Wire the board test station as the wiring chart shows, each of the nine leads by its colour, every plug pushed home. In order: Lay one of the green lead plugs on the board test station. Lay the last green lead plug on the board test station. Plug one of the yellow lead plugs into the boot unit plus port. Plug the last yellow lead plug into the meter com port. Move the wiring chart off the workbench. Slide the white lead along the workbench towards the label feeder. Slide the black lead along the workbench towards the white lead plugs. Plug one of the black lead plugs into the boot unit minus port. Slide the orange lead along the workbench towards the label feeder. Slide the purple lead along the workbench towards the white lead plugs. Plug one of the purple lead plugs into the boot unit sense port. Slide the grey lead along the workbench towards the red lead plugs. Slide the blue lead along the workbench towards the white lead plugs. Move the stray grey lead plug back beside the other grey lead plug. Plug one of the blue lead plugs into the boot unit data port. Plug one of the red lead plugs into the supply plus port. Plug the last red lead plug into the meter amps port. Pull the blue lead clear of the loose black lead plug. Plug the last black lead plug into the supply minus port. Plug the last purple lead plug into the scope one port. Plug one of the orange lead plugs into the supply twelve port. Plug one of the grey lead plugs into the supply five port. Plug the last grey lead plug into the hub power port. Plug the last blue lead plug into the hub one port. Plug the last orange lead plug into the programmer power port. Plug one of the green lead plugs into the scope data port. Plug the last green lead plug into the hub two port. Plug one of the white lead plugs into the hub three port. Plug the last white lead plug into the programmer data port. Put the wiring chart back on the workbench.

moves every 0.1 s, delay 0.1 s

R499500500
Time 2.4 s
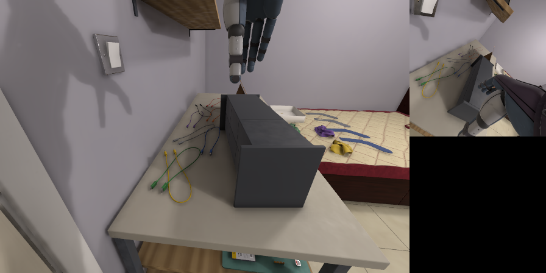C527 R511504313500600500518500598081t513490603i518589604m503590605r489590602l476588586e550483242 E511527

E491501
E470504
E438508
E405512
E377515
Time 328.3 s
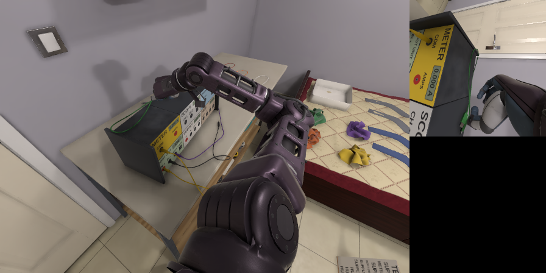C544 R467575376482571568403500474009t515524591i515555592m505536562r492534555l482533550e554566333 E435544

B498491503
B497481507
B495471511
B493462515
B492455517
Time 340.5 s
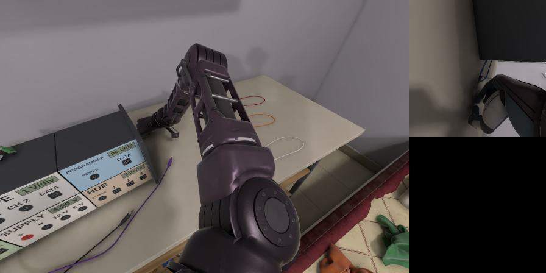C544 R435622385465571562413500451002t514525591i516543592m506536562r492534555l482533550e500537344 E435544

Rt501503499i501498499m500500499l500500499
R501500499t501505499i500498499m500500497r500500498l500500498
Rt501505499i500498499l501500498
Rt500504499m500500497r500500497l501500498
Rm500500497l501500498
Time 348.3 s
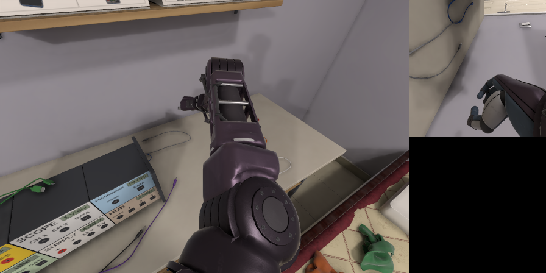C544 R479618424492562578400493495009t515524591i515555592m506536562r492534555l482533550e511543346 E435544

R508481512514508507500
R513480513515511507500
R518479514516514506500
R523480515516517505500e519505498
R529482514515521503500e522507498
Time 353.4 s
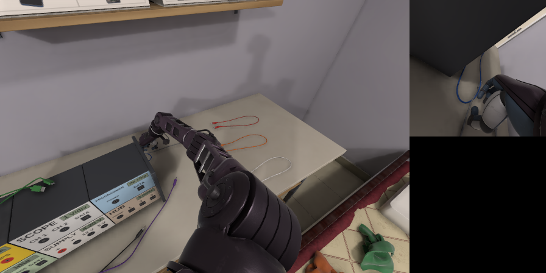C544 R434650381496598517404500473009t515524591i515555592m506536562r492534555l482533550e499593333 E435544

R504516483500505500500
R503515489500504500500
R501514494
R500512497500501500500
R500507499
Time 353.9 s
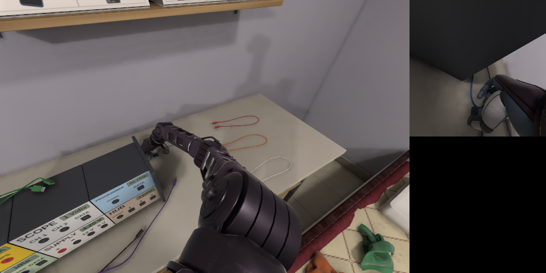C544 R435657376497599517402501480009t515524591i515555592m506536562r492534555l482533550e505599331 E435544

hold
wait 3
Rt500505499i500495500
hold
Rt500504500i501495500
Ri501495500
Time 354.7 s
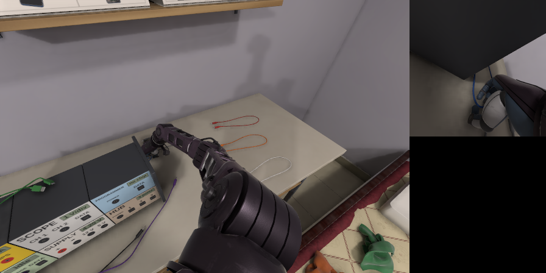C544 R435658376497599517402501480004t515527590i515552592m506536562r492534555l482533550e504599330 E435544

Ri501495500
Rt500496500i500495500
Ri500495500
Ri500496500
Ri501496500
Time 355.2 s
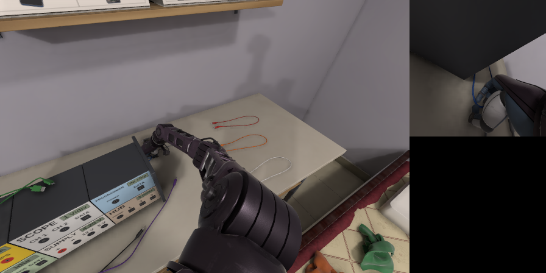C544 R435658376497599517402501480002t515526591i516544592m506536562r492534555l482533550e504599330 E435544

Ri501496499
R500500499t500502499i500499499
Rt500505498i500498498m500500498r499500499l500500498
R500500499t500505499i500498499m500500497r499500497
Rt500504499
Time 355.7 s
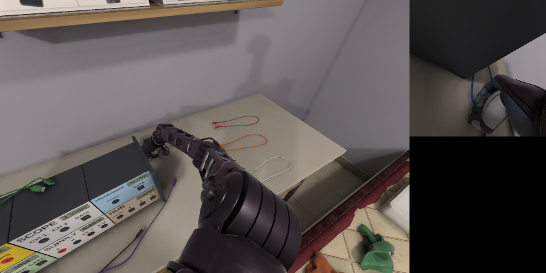C544 R435659376497599517402501480000t515527590i516541590m506536562r492534555l482533550e504599330 E435544

R500500498t500504499i500497499m500500497l501500498
Rr500500498
R500501499t500504499l501500498
Rl500501499
Rr500501499
hold
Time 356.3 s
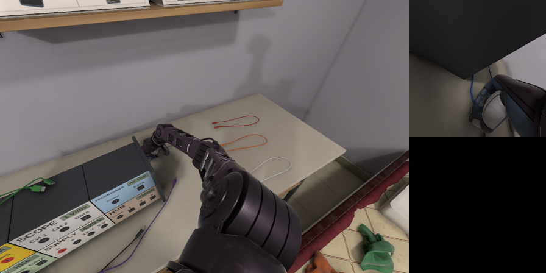C544 R435659376497598517402501480000t515528590i516540591m506536557r491534551l482534546e503599330 E435544

Rm500500499l500500499
Ri501497498r500500499
hold
R501500499
R505500500500501500500m500501499
R510500501t500504499
R516500502501502500500
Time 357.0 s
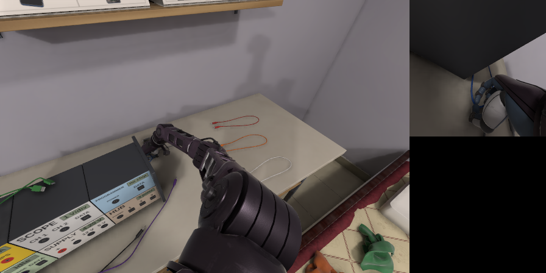C544 R436659376497599517402500481000t515528590i518540591m506537556r491535550l482534545e505599330 E435544

R522500504501503500500
R529500505500504500500
R536500507500505500500
R539500507500505500500
R541500507500505500500
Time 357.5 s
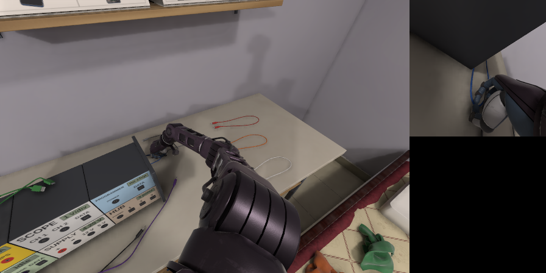C544 R447659379498598518401500486000t515528590i518541591m506537556r491535550l482534545e515599331 E435544

R541500505500505500500
R541500503500505500500
R541500500500505500500
R541500498500506500500
R541500497500506500500
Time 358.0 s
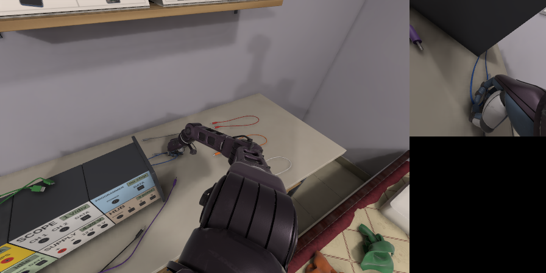C544 R469659381499598518400500495000t515528590i518541591m506537556r491535550l482534545e536595329 E435544

R540500495500505500500
R539500492500505500500
R538500488500505499500
R536501483500505499500
R534501479500505500500
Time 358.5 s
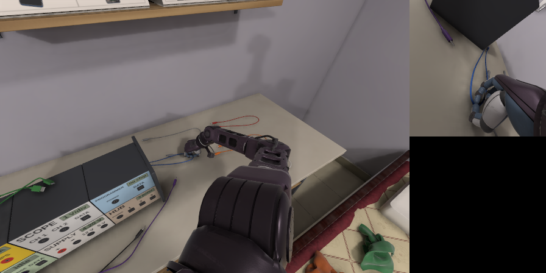C544 R488659377501598518400500504000t515529591i518541591m506537556r491535550l482534545e553591323 E435544

R531501475500505500500
R529501472500505500500
R526501469500505499500
R524501467500506500500
R521501465500506500500
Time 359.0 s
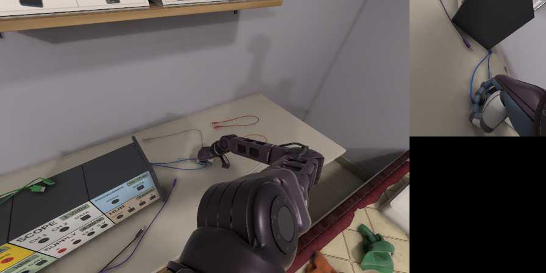C544 R503659365502598518401500513000t515529590i518541591m506537556r491535550l482534545e567587311 E435544

R520501464499505500500
R519501463499505500500
R519501463500505500500
R518501463500505500500
R517501466500505499500
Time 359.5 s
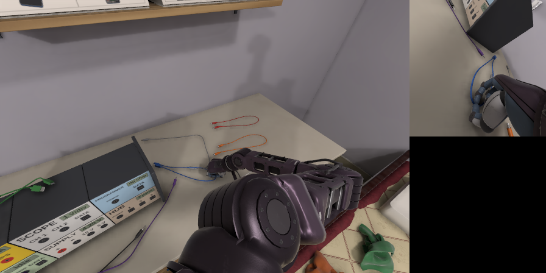C544 R512659350503598518402500521000t515529590i518541591m506537556r491535550l482534545e576586298 E435544

R511501477
hold
hold
hold
R498500499i499497498e499504497
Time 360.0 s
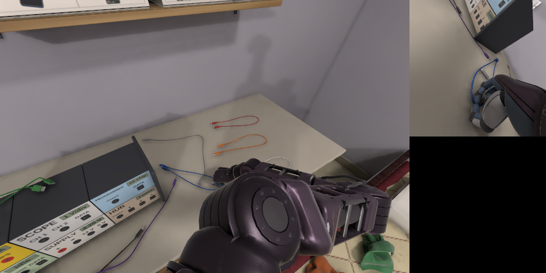C544 R517659341505598517403500525000t515529590i518540591m506537556r491535550l482534545e580585288 E435544

R498498499t500501499i498502499m499499503r500500502l501500501e499506494
R498494500t500497501i498510501m499500505l501499503e499506493
R499489500t500495500i498514501m500500503r500499505l500500503e500503493
R499479500m500500502e501503489
R499472499m500500502l500500501e500505486
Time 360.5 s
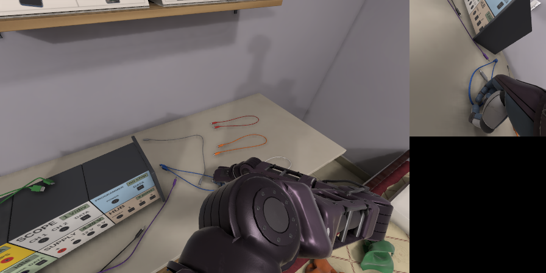C544 R517657340505598517403500525004t514527591i515549591m505537560r492534552l482533548e580587285 E435544

R498478499l500500501e500504490
Rr500500501
Rm500500501
hold
R499500500
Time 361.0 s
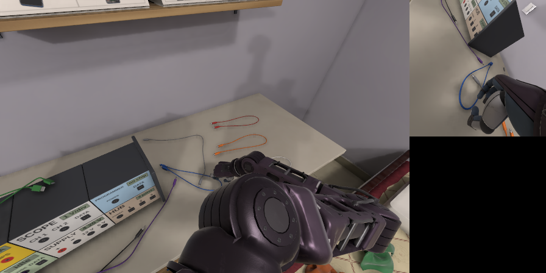C544 R517649340505598517403500525010t514524590i514555592m505537562r492534555l482533549e580588281 E435544

R493495503496500501500t500499500i500501500e496504507
R481486509490500503500e489512519
R470481516483499505500e480519534
R463481520479498506500e475515548
R462489520477498505500e473508553
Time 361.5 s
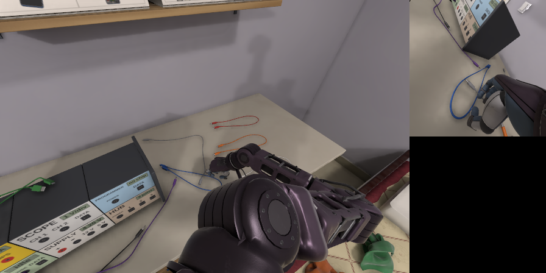C544 R511645343501600505403500525011t514523590i514556592m505537562r492534556l482533549e576593288 E435544

R463500518478499505500e472502551
R472512513483499504500e476501539
R486522507490500503500
R496521502496500501500
R500512499
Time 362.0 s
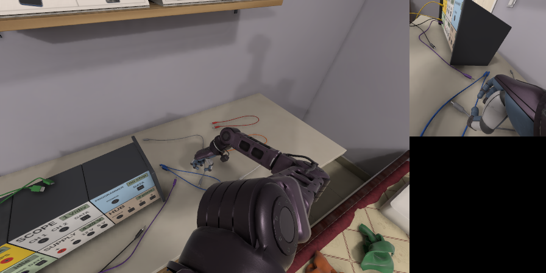C544 R497648350493596473403500523011t514523590i514556592m505537562r492534556l482534549e564596308 E435544

hold
R499500499
hold
R499501498
R497506490500503500500
R495511482500506500500
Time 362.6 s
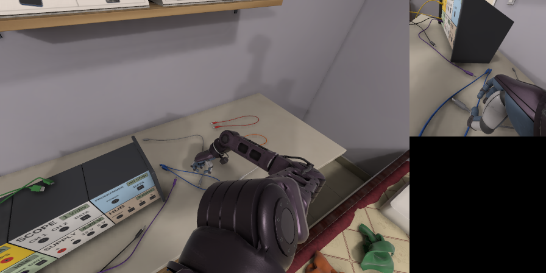C544 R496650350494596473403500523011t514523590i514556592m505537562r492534556l482534549e563596308 E435544

R495515482500508500500
R497516488500506500500
R498515494
R499513498500501500500
R499507500
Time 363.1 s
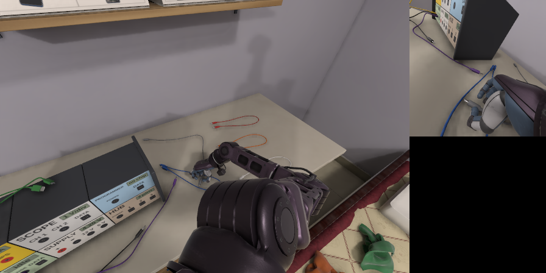C544 R495657343491596473405500532011t514523590i514556592m505537562r492534556l482534549e564601301 E435544

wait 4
R499500500
hold
R498500500
hold
hold
hold
R499500500t500505500i500495500l501499501
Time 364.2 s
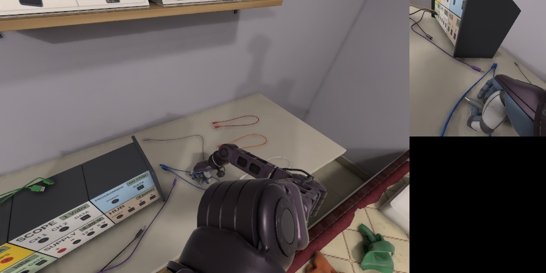C544 R495658344491596474405500532011t514523590i514556592m505537562r492534556l482533549e563601301 E435544

hold
Ri500495500
Ri501495500
Ri501495500
Rt500496500i501494500
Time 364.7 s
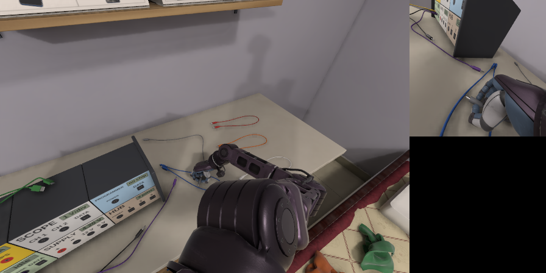C544 R495658344491596474405500532003t514528590i515549592m505537562r492533556l482533550e563601302 E435544

Rt500500499i500497498
Rt502509495i502491494m500500498r500500498l500500498
Rt503518491i503487490m500500497
Rt503518490i503486490r500500497l501500498
Rt502518490i502484490m500500497l501500498
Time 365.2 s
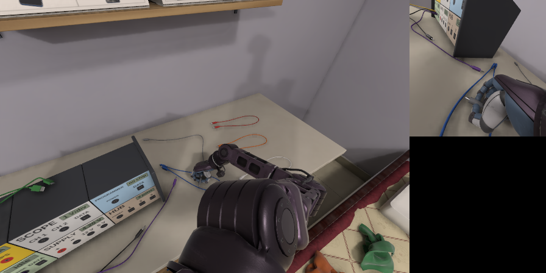C544 R495658344491596474405500532000t515529589i516546591m505537559r492533554l482533548e563601302 E435544

Rr500500498
Rm500500497r500500498l500500498
Rr500500498l500500498
hold
R498491503501501498500i503484488m500500498r500500498l500500498
R498474510503503495500
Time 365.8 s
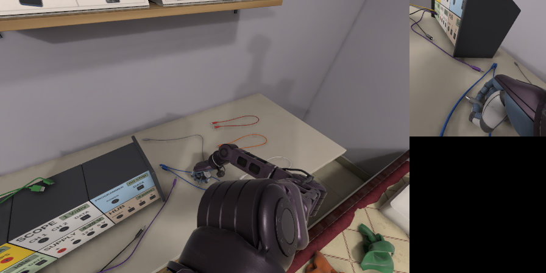C544 R495658344491596474405500532000t515529590i516546591m505537556r492533551l482533546e563601302 E435544

R492465520506506491500
R482468530508510486500m500501498r500501498l500501499
R471479537509513483500
R465489542510514482500
R465497543509515483500
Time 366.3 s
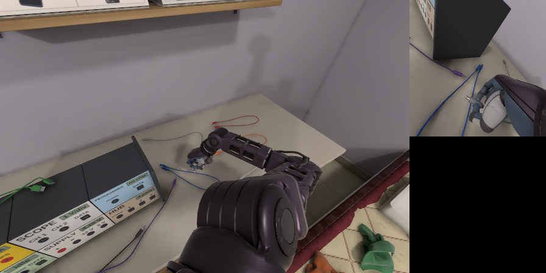C544 R487646357508598485412515546000t515529590i516546591m505538553r492534548l482534544e556593319 E435544

R466501543508515486500
R466503543506514491500
R466506543503511496500r500501499l500501499
R466508542500509501500
R466511541498507507500
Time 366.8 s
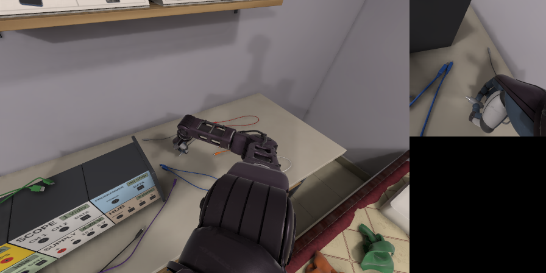C544 R472647379523597490429524566000t515529590i516546591m505538553r492534548l482534543e532593332 E435544

R464512538497504512500
R462513534497502516500i503484489r499501500
R457513524497502519500
R453514510497502521500
R454513494498501519500
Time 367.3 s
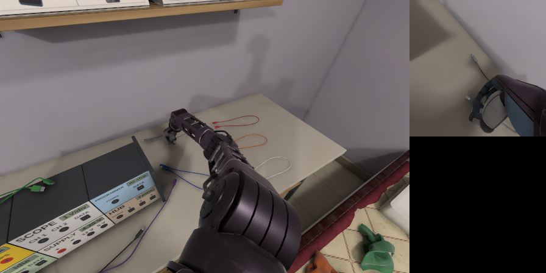C544 R453653396499598482429512570000t515529590i516546591m505538553r491536547l482535543e505595333 E435544

R460511480499501515500
R468508473499501510500
R476506474
R481504479500500502500
R486503484
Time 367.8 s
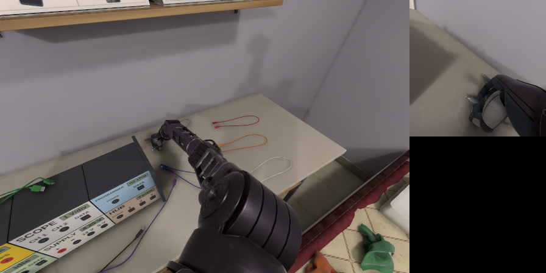C544 R437657388481596480429501571000t515529590i516546591m505538553r491536547l482535543e501600329 E435544

R490501489
hold
hold
hold
hold
hold
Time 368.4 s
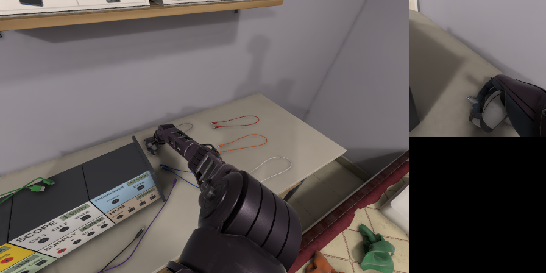C544 R433658384481596480429501571000t515529590i516546591m505538553r491536547l482535543e500602327 E435544

R501499498
hold
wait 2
Rt502514492i502488492
Rt501505498i501495498
Rt500499500i500501500
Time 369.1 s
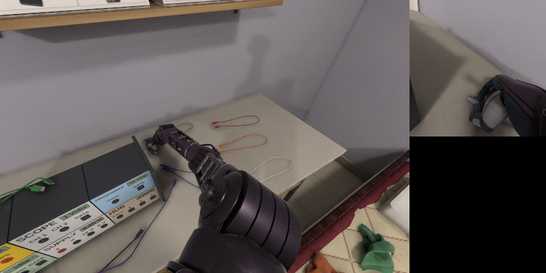C544 R433658384481596480429501571000t515529590i516546591m505538553r491536547l482535543e501602327 E435544

Rt500497500i499503500
Rt500495500i499505499
Rt499490501i498512499m500499504r500500501l500500502
Rt499492501i498510500m500500505r500498505l500499503
Rt500497500i499506500m500500505r500499504l501498505
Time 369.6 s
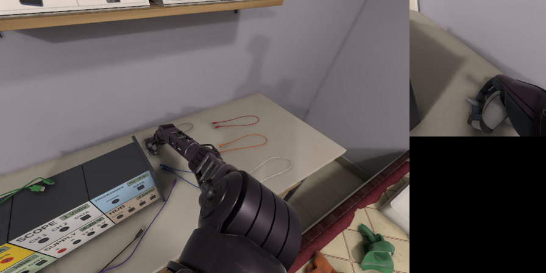C544 R433658384481596480429501571013t514521591i515555591m505537555r491535548l482535543e501602327 E435544

Rm500500505l500499503
Rm500499504r500500502
Rm500499503l500500501
Rr500500502
R501498499m500500501l501500501
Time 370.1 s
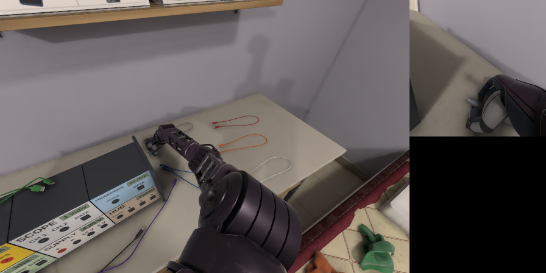C544 R433658384481596480429501571015t514520590i514559591m505537561r491534553l481533547e501602327 E435544

R501497499r500500502l501500501
R500496499l500500501
R500491499l500500501
R500485499r500500501l500500501
R500479499
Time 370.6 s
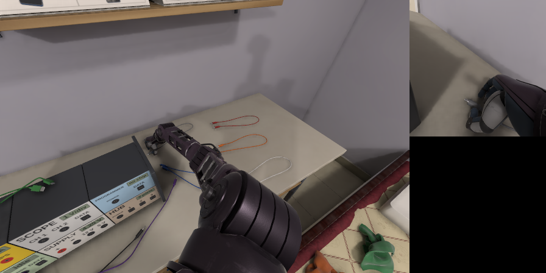C544 R433655384481596480429500571015t515520590i514559591m505537562r491534555l482533549e502602327 E435544

R500476498
R501482498
hold
hold
hold
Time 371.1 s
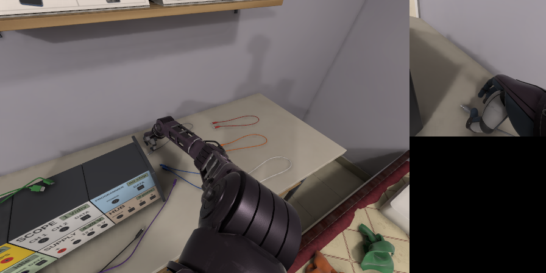C544 R433648384481596480429501571015t515520590i514559591m505537562r491534555l482533550e505601329 E435544

R515493491499506501500t500503500i500496500
R530487483498512502500t500505499i501495499r500500499
R543487476498517504500t500503500i500497500r500499500e560515484
R546489473497519505500t500505498i501495498m500500499r500500499e557515477
R547492472497521505500t500500501i500500501m500500501r500500501e553516470
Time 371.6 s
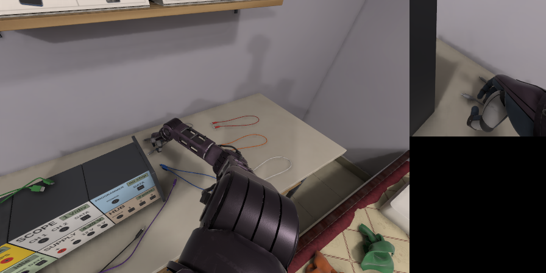C544 R445644378474595482442500581009t515524590i515555591m505537562r491534555l482533550e519605326 E435544

R547493473497523504500t500503499i501495498m500500499r500500499
R547495473497524505500t500498501i500502501m500500501r500500501
R547495473497524505500
R548496473498523505500
R548498473499522505500
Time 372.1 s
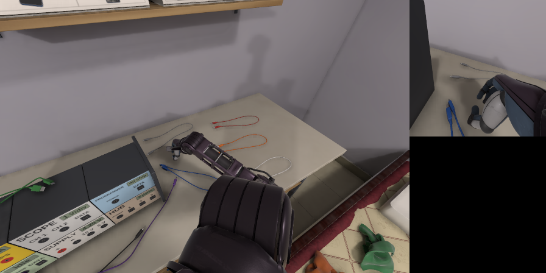C544 R470641364459591492481500598008t515525590i515554591m505537562r491534556l482533550e545614303 E435544

R547503473499521504500
R543509475499519504500
R529520483500513503500
R514528492500508501500
R503523497
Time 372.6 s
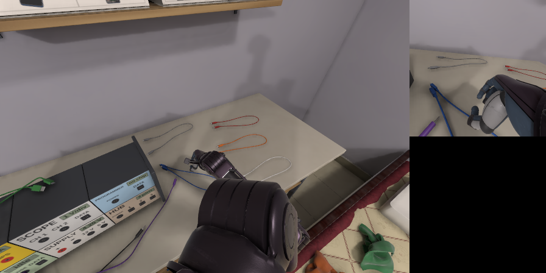C544 R486645356453588503506500600009t515524590i515555591m505537563r491534556l482533550e551618283 E435544

R499511499
hold
hold
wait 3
R498500500
hold
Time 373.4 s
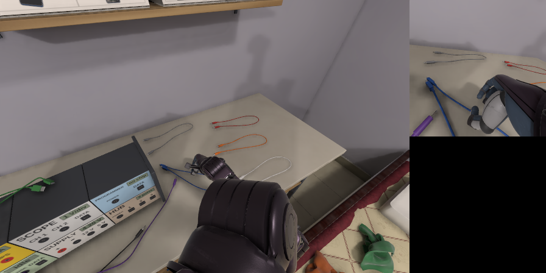C544 R487650355453588503508500600009t515524590i515555591m505537563r491534556l482533550e550619280 E435544

hold
hold
R489506501
R481512502
R481516502
R488516501
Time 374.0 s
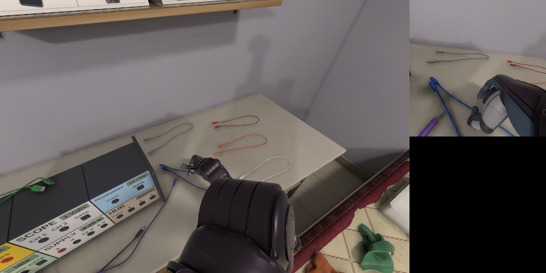C544 R482653356453588503508500600009t515524590i515555591m505537563r491534556l482533550e547621280 E435544

R495515500
R498512499
R499507499
hold
hold
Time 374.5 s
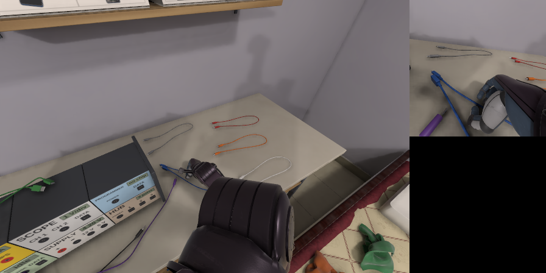C544 R480658356453588503508500600009t515524590i515555591m505537563r491534556l482533550e543623280 E435544

hold
Rt500505500i500495500
hold
R499501499
Ri501495500
R499500499
Rt500496500i501495500
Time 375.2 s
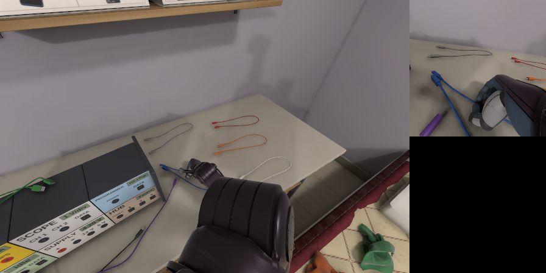C544 R480659356453588504508500600001t515529590i516549591m505537563r491534556l482533550e543623280 E435544

Ri500495500
Rt500498500i500497500
Rt500503500i500499499m500500499r500500499
Rm500500497r500500497l501500498
R500501499t500504499i500499499
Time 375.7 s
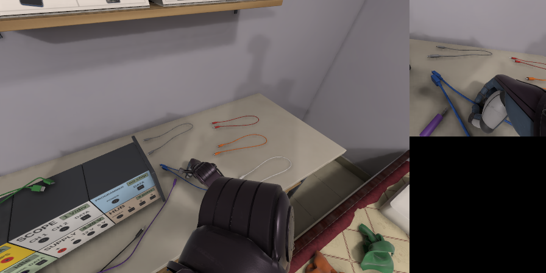C544 R480658356453588503508500600000t515528590i516544591m505537562r491534555l482533550e543623280 E435544

Rm500500497
R499500499m500500498r500500498l500500498
Rt500501500i500499500m500500498r500501498
Rt500501500l500501499
hold
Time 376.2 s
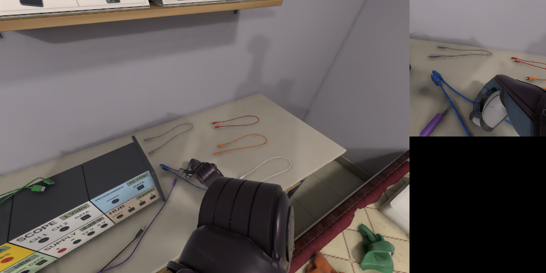C544 R480659356453588503508500600000t515531589i516542590m506537558r492535551l482534546e543623279 E435544

Rt500502500i500499500
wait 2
R499499500
R499500501
Ri500498499
Rt500502499
hold
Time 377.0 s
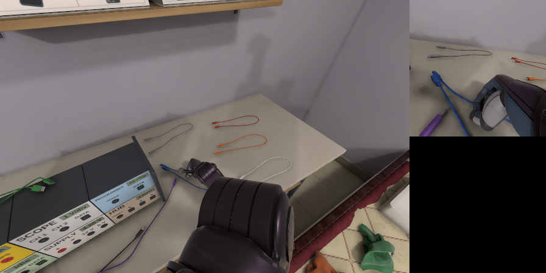C544 R480659356453588503508500600000t515531590i516542591m506537558r492535551l482534546e543623280 E435544

hold
R501501500m500500499r500500499
R504501502500499500500
R508500505t500503499l500500499
R513500509500498500500
R518500512501497500500i500497499m500500499
R522500515501496500500i500498499
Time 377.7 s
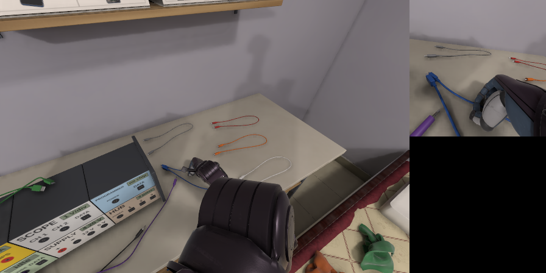C544 R483659358453588503507500600000t515531590i516542591m506537557r492535550l482534546e546621282 E435544

R525500517500496500500i501497499
R527500518500496500500
R525500517500496500500
R515500511
Rt500504499
